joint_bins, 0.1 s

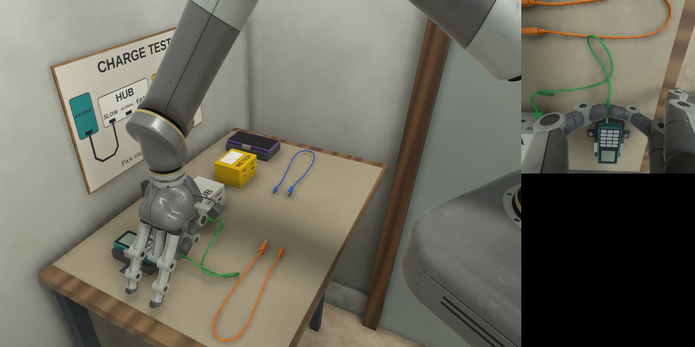R joints -33 49 5 100 -16 37 -89, 500 338 48, -1 0 -100, -52 85 1, 1, tips 0 -14 159, 30 107 171, 0 11 161, -30 102 173. Torso joints 849. Base. Camera -57 481 591, 73 -42 -54, -51 -86 0

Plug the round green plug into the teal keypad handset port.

128 130 128 126 128 127 129 0 128 128 128 128 128 128 128 128 128 128 128 128 128 128 128 128
